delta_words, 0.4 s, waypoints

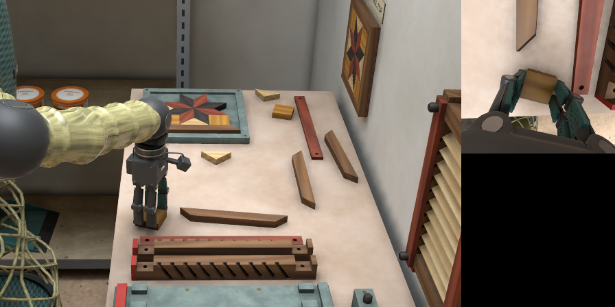R -134 976 1387, 0 100 0, -28 0 -96, 54. Base. Camera 1005, 2 51 86, 100 -4 0

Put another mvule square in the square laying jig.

R up 38 away 16 tipright 1 close 3 B500500500
